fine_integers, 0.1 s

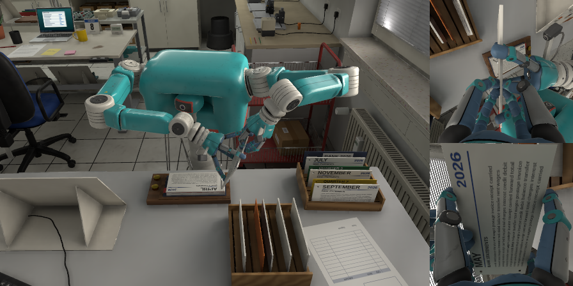R 419 233 952, 8 89 -46, -74 -26 -62, 126, tips 0 -85 116, 83 0 118, 0 82 118, -86 0 115. L 421 249 1002, -4 -50 -87, 65 -67 35, 4, tips 0 8 122, 10 0 122, 0 -10 122, -8 0 122. Base. Camera 1230 325 1583, -80 -17 -57, -19 98 -2
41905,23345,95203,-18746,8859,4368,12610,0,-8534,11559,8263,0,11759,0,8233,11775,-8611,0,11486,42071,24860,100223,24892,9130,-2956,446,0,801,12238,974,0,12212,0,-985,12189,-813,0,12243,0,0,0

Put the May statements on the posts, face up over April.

41873,23427,95190,-18773,8868,4364,12610,0,-7363,12088,6905,-100,12255,-100,6930,12285,-6781,-100,12244,42060,24808,100337,24874,9113,-2956,0,0,204,11864,-26,0,11613,100,9,11709,189,0,11642,-1,1,-1
